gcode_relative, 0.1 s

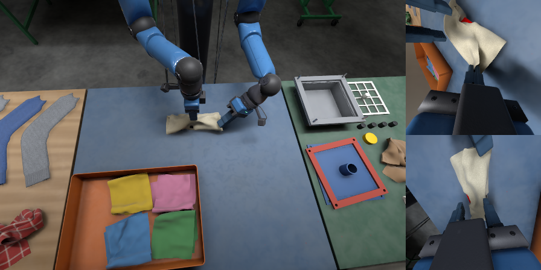R 380 8 84, 0 7 -100, 100 2 0, 45. L 414 121 57, 30 -62 -72, -31 65 -69, 2. Base. Camera 738 10 704, -39 5 -92, 0 100 6

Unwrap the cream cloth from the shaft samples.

T2 G91 G1 X2.6 Y-0.1 Z3.6 A-0.3 B-0.1 C0.1 S1.4
